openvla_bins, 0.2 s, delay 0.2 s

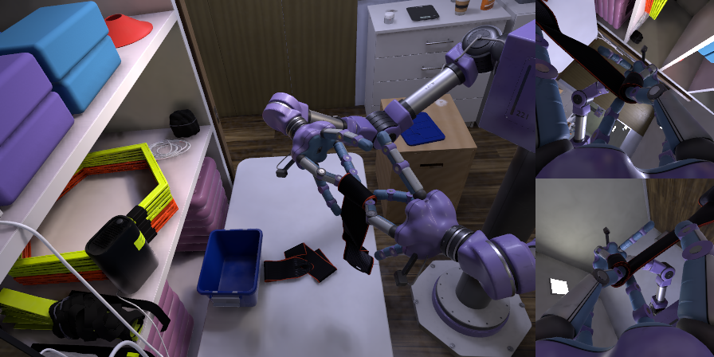R 186 6 812, 56 68 -48, 82 -37 43, 1, tips 0 -11 182, 115 0 177, 1 10 184, -116 0 177. L 231 42 765, -49 -35 80, -86 32 -39, 10, tips 0 16 179, 146 0 157, 0 -14 179, -145 0 159. Camera 1140, -15 -71 -69

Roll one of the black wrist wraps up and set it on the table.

128 128 128 128 128 128 0 128 128 128 128 128 128 128 128 128 128 128 128 128 128 128 128 128 128 0 128 125 128 128 128 128 128 131 127 128 128 128
